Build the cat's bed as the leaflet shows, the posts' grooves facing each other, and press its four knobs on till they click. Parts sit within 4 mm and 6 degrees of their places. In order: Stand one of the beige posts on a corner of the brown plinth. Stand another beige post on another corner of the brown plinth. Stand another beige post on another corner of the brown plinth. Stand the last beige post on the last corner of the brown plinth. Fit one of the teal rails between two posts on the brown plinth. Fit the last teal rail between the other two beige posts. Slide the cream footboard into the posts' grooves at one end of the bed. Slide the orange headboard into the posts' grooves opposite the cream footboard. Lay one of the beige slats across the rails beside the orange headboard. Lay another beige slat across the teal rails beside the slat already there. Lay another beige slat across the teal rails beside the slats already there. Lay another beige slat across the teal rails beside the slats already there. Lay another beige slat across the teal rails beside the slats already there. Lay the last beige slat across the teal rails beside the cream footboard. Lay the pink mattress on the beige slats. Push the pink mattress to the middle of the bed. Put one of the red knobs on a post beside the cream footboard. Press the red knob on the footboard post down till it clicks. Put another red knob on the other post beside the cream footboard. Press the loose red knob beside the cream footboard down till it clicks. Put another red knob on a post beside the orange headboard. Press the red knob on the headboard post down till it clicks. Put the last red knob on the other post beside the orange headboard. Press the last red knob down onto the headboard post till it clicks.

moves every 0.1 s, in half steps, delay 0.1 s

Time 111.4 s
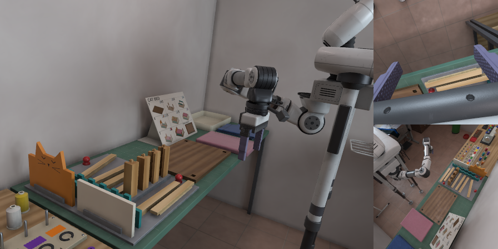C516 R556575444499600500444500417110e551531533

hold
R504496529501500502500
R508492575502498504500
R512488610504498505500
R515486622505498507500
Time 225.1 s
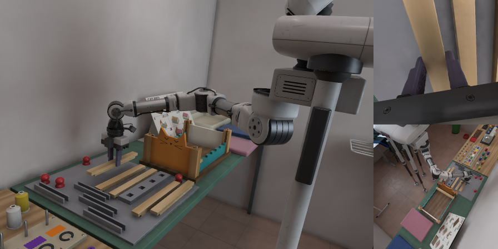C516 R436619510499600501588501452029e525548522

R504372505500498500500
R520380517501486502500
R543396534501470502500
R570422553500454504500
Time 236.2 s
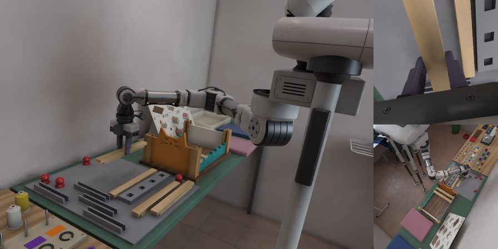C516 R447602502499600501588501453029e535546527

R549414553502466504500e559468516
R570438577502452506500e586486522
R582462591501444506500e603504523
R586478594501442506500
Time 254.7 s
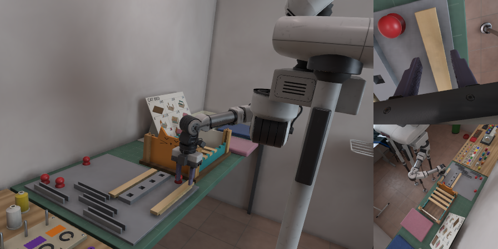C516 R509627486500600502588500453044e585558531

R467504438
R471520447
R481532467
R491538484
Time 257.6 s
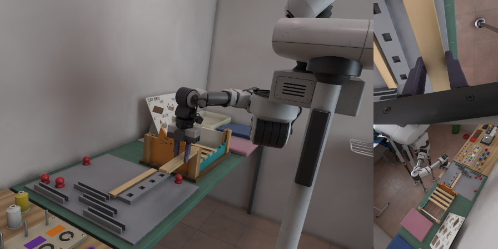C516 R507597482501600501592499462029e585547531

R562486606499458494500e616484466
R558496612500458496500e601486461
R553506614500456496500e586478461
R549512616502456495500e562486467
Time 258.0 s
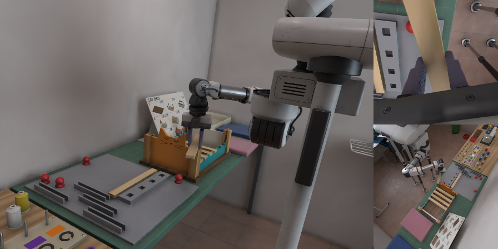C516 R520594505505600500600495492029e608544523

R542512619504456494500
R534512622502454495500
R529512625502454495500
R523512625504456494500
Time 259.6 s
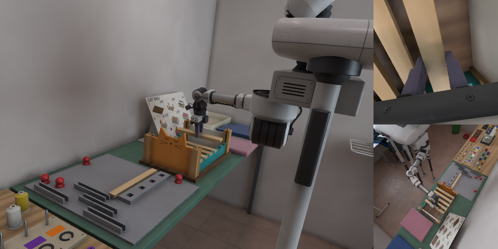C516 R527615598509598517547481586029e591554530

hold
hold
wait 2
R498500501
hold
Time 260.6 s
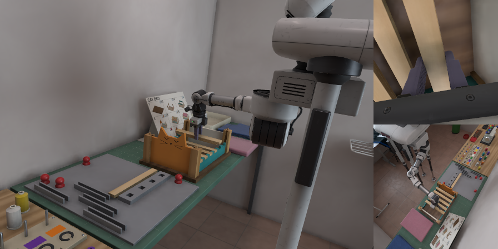C516 R527616598509598518547480586029e591554530

R500508500
R500520500
R500526500
R500520500
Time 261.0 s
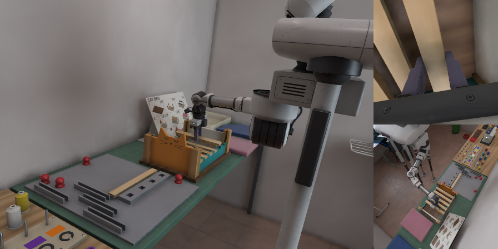C516 R527620598509598518547480586029e591556530

R500512500
R499508498
hold
R498502496
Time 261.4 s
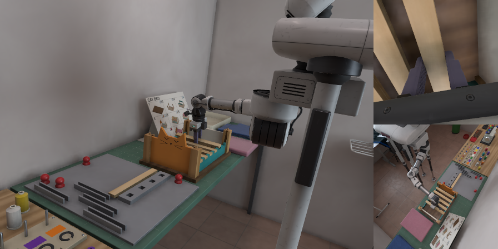C516 R527622598509598518547480586029e591557530

R499504498494500502500
R500510500485500506500
R500512500479500511500
R500510500479500513500
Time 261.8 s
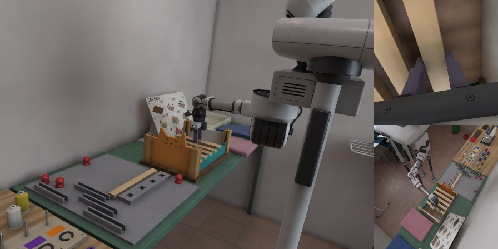C516 R527623598504600508548491587029e589559530

R500508500484500509500
hold
hold
hold
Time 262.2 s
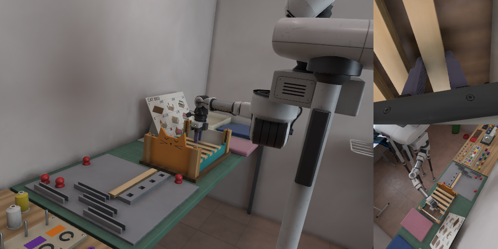C516 R527624598500600501548499588029e588560531

R500502500500500500511
hold
hold
hold
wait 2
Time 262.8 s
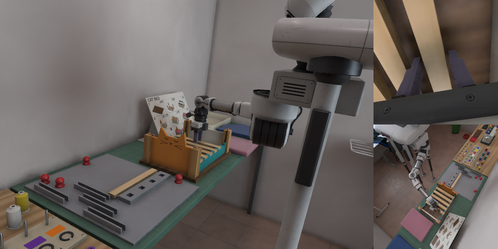C516 R527625598500600501548499588040e588560531

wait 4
R502498499
hold
hold
hold
R500476500
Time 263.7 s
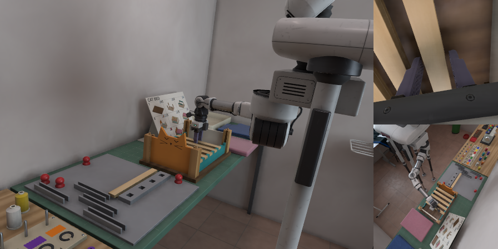C516 R527624598500600501548499588040e588560531

R500448500
R497420499500502500500
R492406491500508500497e503460501
R476406464500520500500
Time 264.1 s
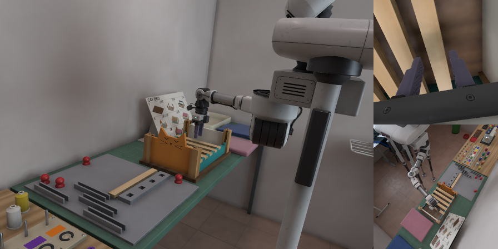C516 R526609597500600501550499586040e589553531

R461414438498534501500
R446430419497544499500
R439448407497550499500
R433464398498554501500
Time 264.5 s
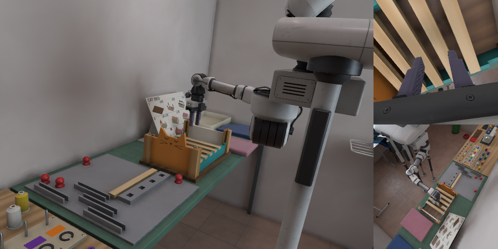C516 R515593580500600501574499567037e590545530

R432474396500556500500
R429478395500556500500
R429482395498558501500
R431482394498558501500
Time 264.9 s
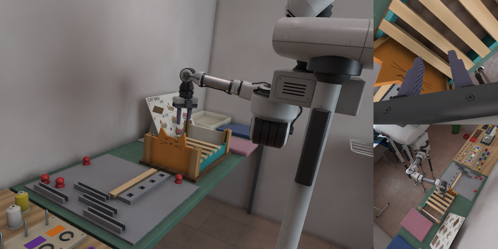C516 R500588557500600501595499530037e586541530

R431482394498558501500e455486506
R432484396498558501500
R432488396498558501500
R432498396500556500500
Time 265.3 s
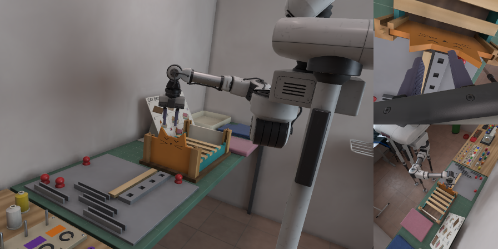C516 R485585534500600501599500488037e576537531

R433512398499554498500
R444532415498546501500
R461558438498536501500
R480588467498520501500
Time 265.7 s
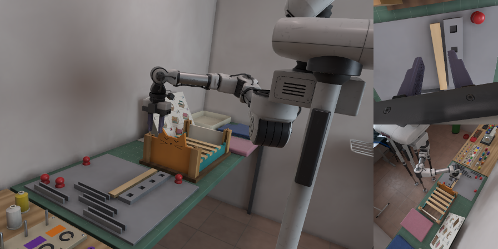C516 R473594515500600501588500453037e563536531

R491610489e488558507
R498622496500502500500e497568508
R499622498
R500604500
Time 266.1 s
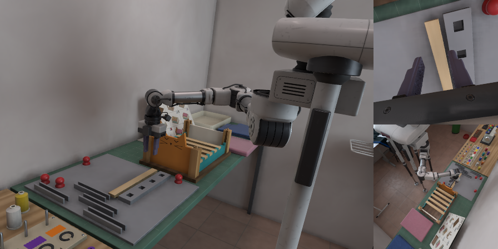C516 R472620515501600501588500452037e560549533

R502582499
R502546499
hold
hold
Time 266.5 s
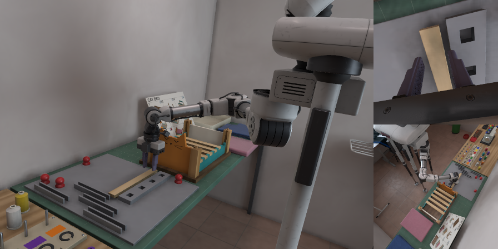C516 R473629515501600501588500452037e559555533

hold
R486494478494500492500
R474488454490500481500
R467486442488498477500
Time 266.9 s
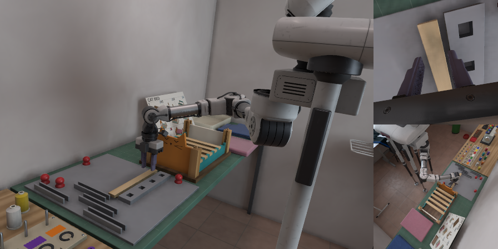C516 R470627510507600497587492452037e553554532

R468486440487498475500
R469496442485500476500
R470508445486500478500
R480524463491500484500
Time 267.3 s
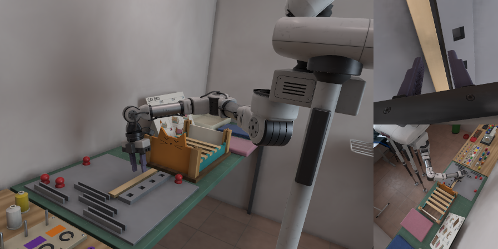C516 R463626497525596487585472454037e535556527

R490534481496500491500
R497532493
R499526498
R500520500
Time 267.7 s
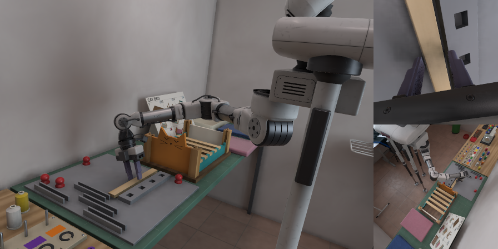C516 R462633494529595485583468455037e531560525

R500514500
R500508500
hold
R494500502
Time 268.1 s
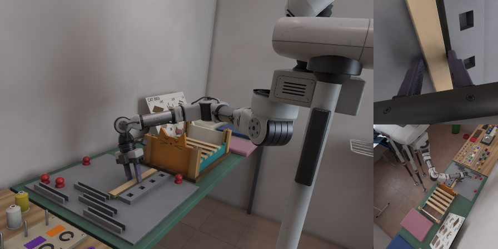C516 R462635494529595485583468455037e530561525

R492498506
R492500506
R493500503501500502500
R496502502508500514500
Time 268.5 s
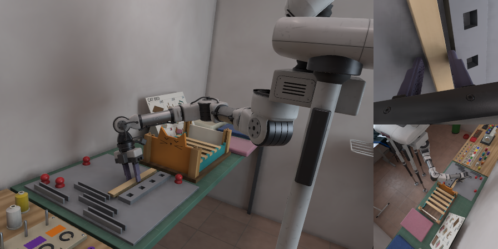C516 R460635495528595485583468455037e529561524

R500504500515500526500e543496519
R504506498517500530500
R502506499514500529500
R500506500512500523500
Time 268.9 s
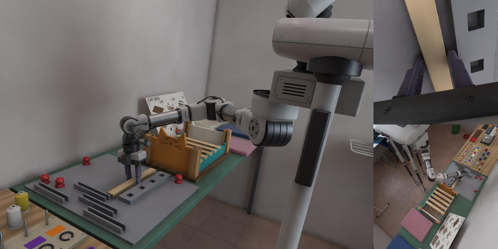C516 R460636495508600497588491453037e538560528

R500506500510500518500
hold
hold
R500500500
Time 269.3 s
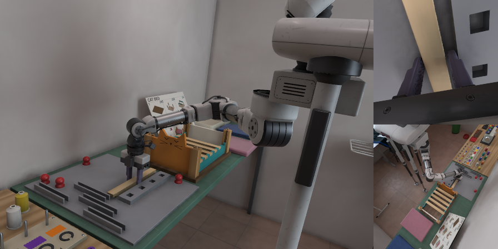C516 R460637495501600501588500453037e541559529

R500500500500500500463
hold
hold
hold
hold
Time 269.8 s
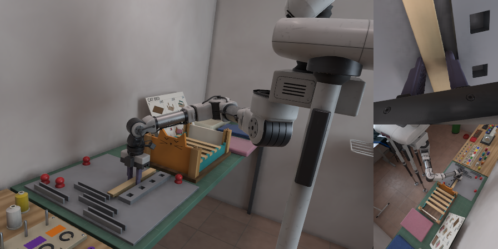C516 R460637495500600501588500453029e541559529

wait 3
R500476500
R500446500
R500416500
R500396500
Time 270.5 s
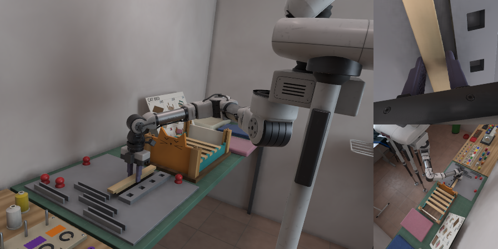C516 R460626495500600501588500453029e542554529

R501384502
R502378504
R507380510500496500500
R514390522500492500500
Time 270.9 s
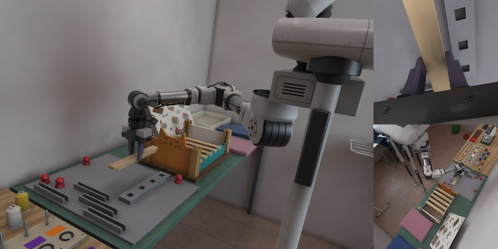C516 R460604496500600501588500453029e545540529

R532412549497482499500e544472505
R549434575497470497500
R560460596498464494500
R565478603499460494500
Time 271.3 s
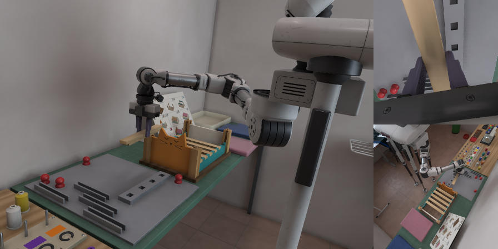C516 R469586508501600500595499469029e557535531

R569492606499458494500
R569498606500458496500
R569502607500458496500
R569504607502458495500e556484494
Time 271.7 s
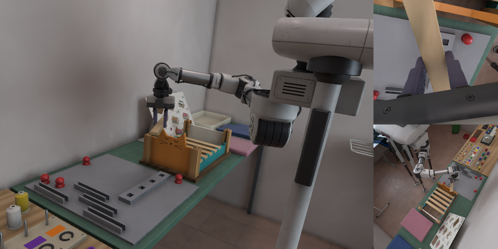C516 R483584531506600500600494499029e572537532

R569504607502458495500e549482492
R569502606502458495500
R567504606502458495500
R568504608502456495500
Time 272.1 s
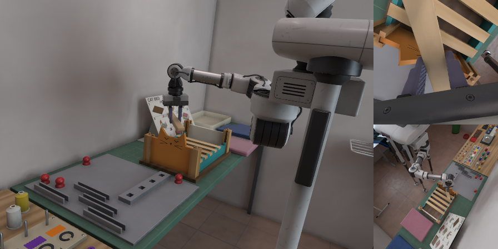C516 R500585558510599504593490534029e581535530

R569504607502456495500
R569504607505458496500
R568506608505458496500
R566508609505458496500
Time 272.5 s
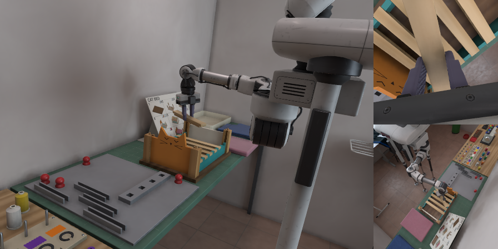C516 R514586578511599508580486558029e586536530

R565514607506458498500
R564522605506458498500
R558540595506462498500
R547560580506468498500
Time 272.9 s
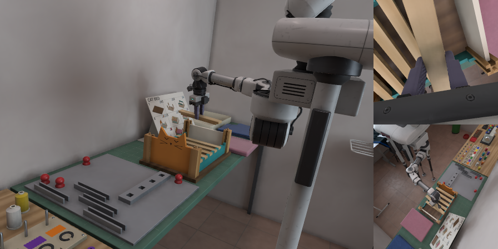C516 R528589601510598514558483580029e586540530

R527584549506480498500
R509600522504490498500
R501596506
R497576499
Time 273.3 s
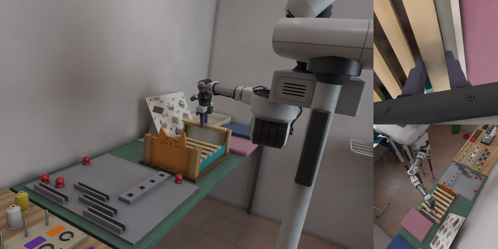C516 R534608611510598517547480586029e586550531

R497540499
R497512499
hold
hold
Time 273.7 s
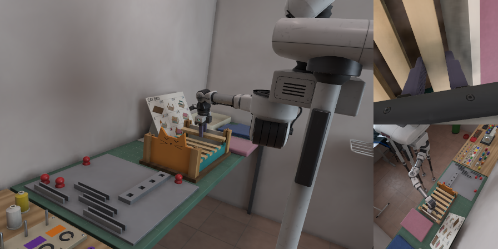C516 R534616611510598518547480586029e586553531

R500512500
R500524500
R499526498
R499518498
